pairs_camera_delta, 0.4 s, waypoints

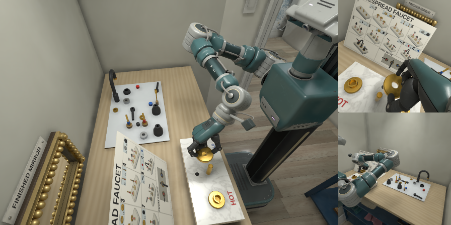R 125 149 610, 8 86 51, -98 16 -12, 32, tips 15 15 111, 15 79 111, 6 45 63, -10 43 56, -22 42 51. Base. Camera 717, -2 -67 -74

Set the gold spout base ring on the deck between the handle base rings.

position x=+29 y=+46 z=+22 rotation rx=-3.2 ry=+1.1 rz=-0.9 grip=-15 thumb thumb_x=+1 thumb_y=+12 thumb_z=-2 index index_x=+2 index_y=-13 index_z=-4 middle middle_x=+0 middle_y=+0 middle_z=+0 ring ring_x=+0 ring_y=+0 ring_z=+0 little little_x=+0 little_y=+0 little_z=+1 | base forward=+0 left=+0 turn_left=+0.0
